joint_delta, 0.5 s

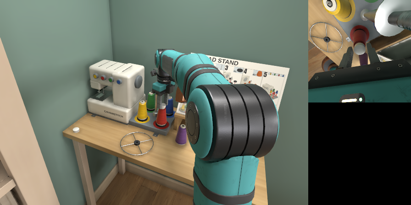R joints 60 12 90 0 78 138, 422 -621 149, -1 1 -100, -31 -95 -1, 38. Base. Camera 164 133 632, 32 -80 -51, -92 -39 4

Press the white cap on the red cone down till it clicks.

R500497483500520500500 B500500500
